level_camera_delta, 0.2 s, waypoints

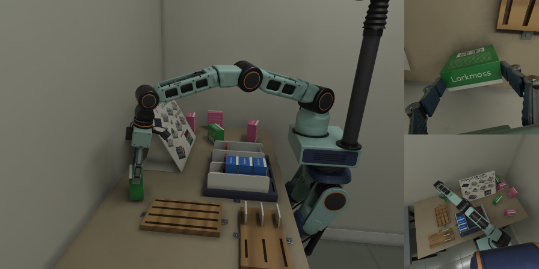R -225 491 924, -19 98 7, 20 11 -97, 107. Base. Camera 570, 1 35 94, 100 -2 0

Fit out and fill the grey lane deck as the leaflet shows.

R511459499500490498495
